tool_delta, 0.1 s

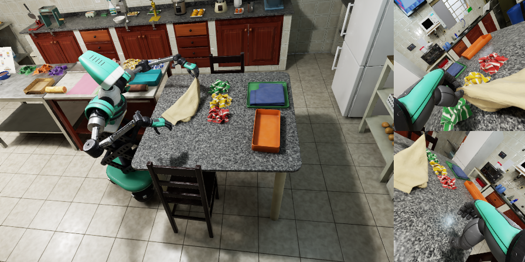R -369 1128 1258, 15 99 9, 88 -17 45, 60, tips 15 9 124, 21 84 125, 4 84 125, -12 85 122, -27 87 109. L -159 1123 1882, 28 94 -17, -82 33 48, 0, tips 18 -50 121, 18 -63 126, 4 -54 124, -12 -53 122, -28 -54 109. Base. Camera 2109, -9 68 73, 99 13 0

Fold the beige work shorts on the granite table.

R500500500500500500501t500500500i500500500m500500500r500500500 L473510508498497493500t502475485i502525489m500507496r500500500l500499500 B500500500
